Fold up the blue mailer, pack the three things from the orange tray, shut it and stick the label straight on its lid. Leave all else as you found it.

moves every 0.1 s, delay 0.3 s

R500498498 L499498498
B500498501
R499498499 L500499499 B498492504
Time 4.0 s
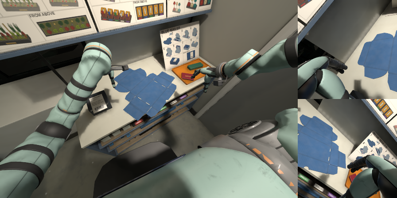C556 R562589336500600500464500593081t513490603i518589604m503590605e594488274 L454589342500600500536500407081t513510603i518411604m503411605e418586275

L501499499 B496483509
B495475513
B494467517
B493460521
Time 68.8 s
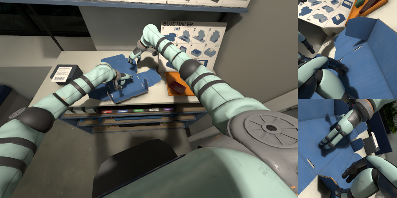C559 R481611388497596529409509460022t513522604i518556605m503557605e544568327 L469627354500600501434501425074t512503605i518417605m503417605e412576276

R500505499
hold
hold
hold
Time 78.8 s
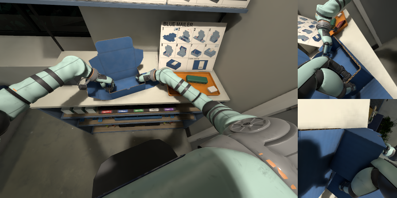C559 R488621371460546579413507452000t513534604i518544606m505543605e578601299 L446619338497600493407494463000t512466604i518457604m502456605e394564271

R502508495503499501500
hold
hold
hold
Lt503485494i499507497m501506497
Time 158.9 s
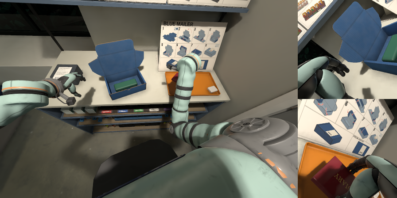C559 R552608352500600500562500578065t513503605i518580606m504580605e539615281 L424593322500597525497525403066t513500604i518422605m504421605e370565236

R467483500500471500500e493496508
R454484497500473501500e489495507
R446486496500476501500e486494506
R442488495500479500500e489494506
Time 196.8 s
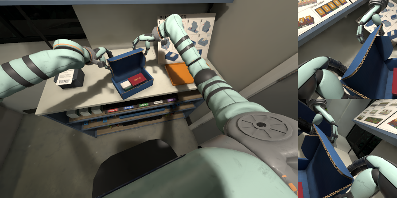C560 R489586378466593488409471529046t511510605i517568605m503568605e563577322 L453586355525593526491529405046t511491604i518433605m504432605e388552268

R513514483505490518500 L510514481519510498500t503497500
R513515483505488518500 L510516481519512498500t503498500
R512517484505486518500 L510517482518514498500t503498500
R510519486504483516500t503501500 L508519484517517498500
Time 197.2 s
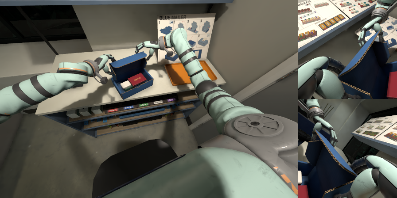C559 R493589373449585490415451520045t511511604i517568605m503568605e567588314 L457589350529585543485549414045t511489604i518432605m504432605e385564261

R509519488504482514500 L507520486516518498500
R507517490504482512500 L506518489513517499500t502499501
R506512494503485508500i501498500 L503513491509515500500
R507499503501494503500i501499500 L494500493503507500500
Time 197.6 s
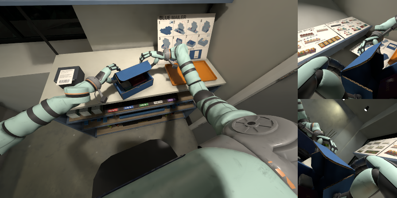C559 R497596366431570483429430499045t513511604i517569605m503568605e566595309 L461596343542571557471570435044t513488604i518432605m504432605e384580250

R508486511500502499500 L485487495499498499500
R507478513499508496500t500502500i500499500 L484479498496492499500
R504477511498510495500t498500500 L486478500494490500500t499501500
R502485506499507496500 L492485501496493500500t498501499
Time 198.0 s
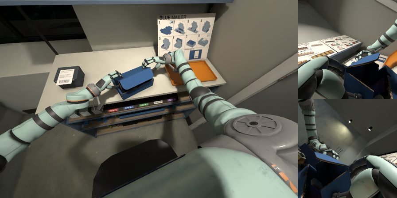C560 R501601364427562473440422483044t515511604i518568605m503568605e562592312 L462601339553563556460577451044t514488605i518432605m504432605e385584246

R500494502t498499500
hold
hold
R506494503499507495500 L497485504499498500500
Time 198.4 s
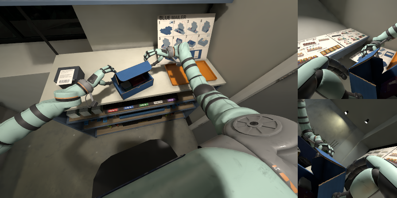C559 R502593370428567480434426492043t514512604i518567605m503568605e565590314 L456594339547567558467574442044t514488605i518432605m504432605e380578245

R512489507499514488500 L494472510497496500500
R517488508500519484500 L494467511493493501500
R518490508500521482500 L496466509489488501500e495454520
R518492505500521483500 L501470505485483501500e501456523
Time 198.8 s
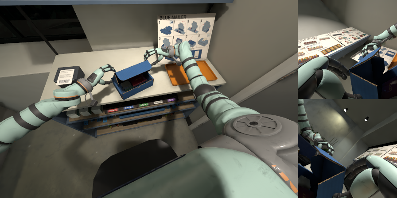C560 R504593371430569482431428496044t513511604i518567605m503568605e568590313 L456591340546567558468574441044t513489604i518432605m504432605e380576246

R517495502500519485500 L506477502483480502500e509463527
R515498501500516487500 L512485501481479502500
R513500500500513489500 L517490500480478502500
R512502499500510491500 L520494501480478503500
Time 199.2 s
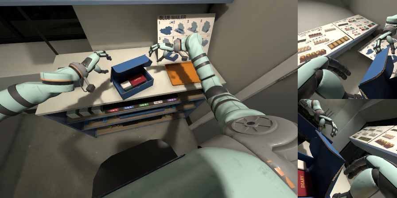C559 R511589375447585500417448520044t513511604i518567605m503568605e580588309 L454578345536576554479563425044t513489604i518432605m504432605e378558254

R511502498500508493500e507498496 L523498503480478503500
R511502498500507494500 L526501505480478502500
R511502498500506494500 L527502506481478502500
R510502498500506495500 L528504508480478502500
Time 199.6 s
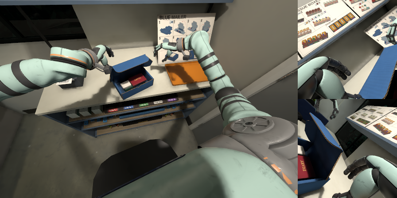C560 R518590376464593509415463538044t513511604i518567605m503568605e588585306 L460574345518591538505537407044t513489604i518432605m504432605e388547269

R509502498500505496500 L529505509481479502500
R509502499500504496500 L527505508484482502500
R507501499500503497500 L521503507487485502500
L511501503493491501500
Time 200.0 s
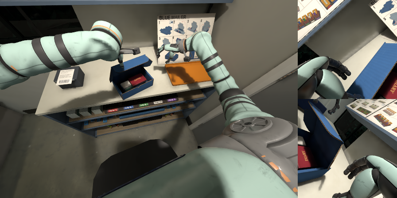C559 R523592376473596512416471546044t513511604i518567605m503568605e591584304 L471576348507599513536509407044t513489604i518432605m504432605e410538283

R500498499 L503499500
hold
L499499498
hold
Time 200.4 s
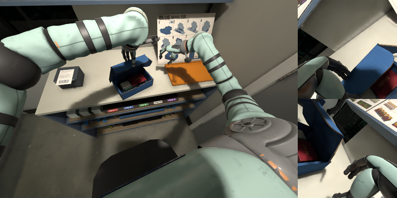C560 R526594376477596513418474550044t513511604i518567605m503568605e593583303 L479579350503600494556493417044t513489604i518432605m504432605e430534288

hold
R500499498
R500499498
hold
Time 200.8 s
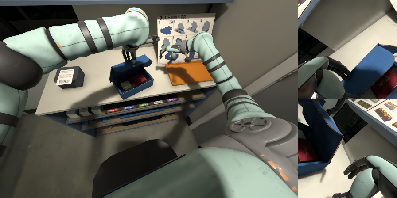C560 R526593376478597513417474550044t513511604i518567605m503568605e593583303 L480579350503600494556493417044t513489604i518432605m504432605e431534288

hold
L501509497
L502520495
L501524496502500501500
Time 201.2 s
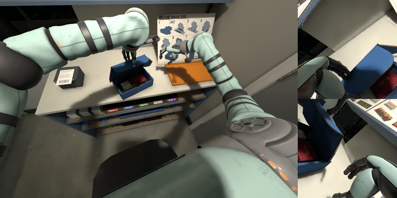C560 R526594376477597513417474550044t513511604i518567605m503568605e593583303 L480579350503600495556494417044t513489604i518432605m504432605e430534288

L499530498502500502500i500497501
L497529502503500503500i500494501m499495502
R498501504 L496534503502500502500i501492501
R497502505 L497501504t500499501m500495504
